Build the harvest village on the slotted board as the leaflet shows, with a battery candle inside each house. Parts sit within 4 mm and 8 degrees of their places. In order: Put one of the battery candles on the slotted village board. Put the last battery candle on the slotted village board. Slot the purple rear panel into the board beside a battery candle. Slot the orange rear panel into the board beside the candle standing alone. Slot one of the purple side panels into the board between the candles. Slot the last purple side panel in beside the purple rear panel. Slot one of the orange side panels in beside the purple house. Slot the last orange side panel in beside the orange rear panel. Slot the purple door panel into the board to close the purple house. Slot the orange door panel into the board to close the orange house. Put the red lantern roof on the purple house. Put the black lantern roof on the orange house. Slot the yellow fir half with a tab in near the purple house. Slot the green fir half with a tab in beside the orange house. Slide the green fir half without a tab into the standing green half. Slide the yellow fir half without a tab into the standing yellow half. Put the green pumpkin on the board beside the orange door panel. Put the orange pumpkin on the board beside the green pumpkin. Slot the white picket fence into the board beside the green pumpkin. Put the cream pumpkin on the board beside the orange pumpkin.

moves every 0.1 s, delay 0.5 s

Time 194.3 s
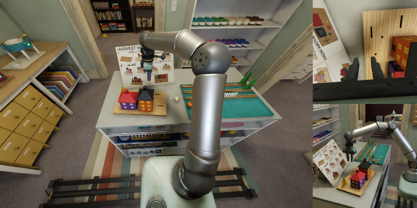C552 R491612394500600500498500400027e537540318 E498551

R553498510500499500500e520503498
R554498509500499500500e520504499
R554498509500499500500
R553498509500499500500
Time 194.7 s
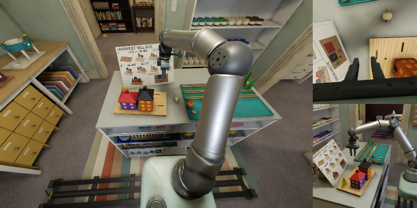C552 R515611398499600500500500400027e548539315 E498551

R553498509500499499500
R553499510500499499500
R553498510500499500500e521514507
R554498509500499500500e522516508
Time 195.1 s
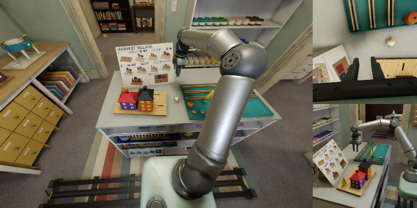C552 R539610402499600500501500400027e557540314 E498551

R553498509500499500500e519518509
R552498509500499500500
R547499508
R536500506500499499500
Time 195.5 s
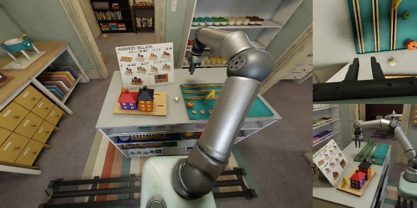C552 R563609406500600500503500400027e565544315 E498551

R522500504
R509500502
hold
hold
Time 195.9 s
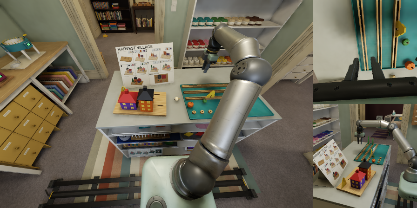C552 R586608410499600500504500400027e574552320 E498551

hold
B500497500
B500489500
B501478500
